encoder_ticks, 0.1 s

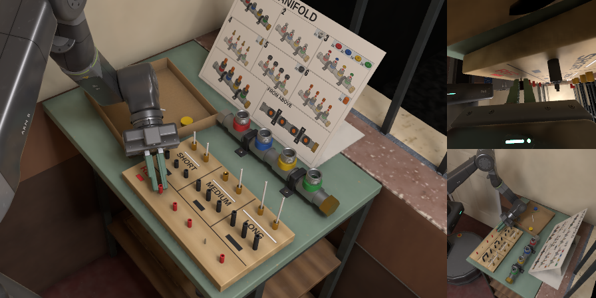R joints -14 68 77 -26 87 -16, 492 -51 43, -59 -59 -54, 71 -71 0, 8. Torso joints 471. Base. Camera -67 -443 855, 63 29 -72, 47 -88 7
1887,2827,2928,1756,3041,1861,8,471,0,0,2048

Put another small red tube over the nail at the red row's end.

1887,2828,2928,1756,3040,1861,23,471,0,0,2048
